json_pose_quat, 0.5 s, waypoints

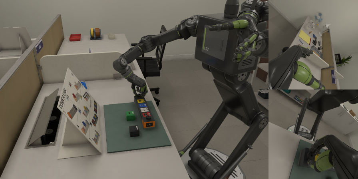R 393 -240 76, 0 0 -100, -86 50 0, 18, tips 14 30 124, 23 64 125, 6 62 125, -9 40 60, -21 40 55. L 422 369 557, 99 -6 -14, -1 -94 34, 96, tips 15 12 123, 21 -106 124, 4 -106 125, -13 -107 122, -28 -104 102. Base. Camera 929 848 734, -37 -81 -46, -90 43 -1
{"right": {"position": [0.393, -0.240, 0.076], "rotation": [0.000, -0.498, 0.867, 0.000], "gripper": 0.018, "thumb": [0.014, 0.030, 0.124], "index": [0.023, 0.064, 0.125], "middle": [0.006, 0.062, 0.125], "ring": [-0.009, 0.040, 0.060], "little": [-0.021, 0.040, 0.055]}, "left": {"position": [0.422, 0.369, 0.557], "rotation": [0.133, 0.746, 0.107, 0.643], "gripper": 0.096, "thumb": [0.015, 0.012, 0.123], "index": [0.021, -0.106, 0.124], "middle": [0.004, -0.106, 0.125], "ring": [-0.013, -0.107, 0.122], "little": [-0.028, -0.104, 0.102]}, "base": [0.000, 0.000, 0.000]}

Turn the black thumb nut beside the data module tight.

{"right": {"position": [0.392, -0.241, 0.075], "rotation": [0.000, -0.233, 0.972, -0.004], "gripper": 0.003, "thumb": [0.016, 0.039, 0.122], "index": [0.023, 0.061, 0.124], "middle": [0.006, 0.059, 0.123], "ring": [-0.010, 0.042, 0.056], "little": [-0.021, 0.041, 0.051]}, "left": {"position": [0.421, 0.369, 0.557], "rotation": [0.133, 0.746, 0.107, 0.644]}}
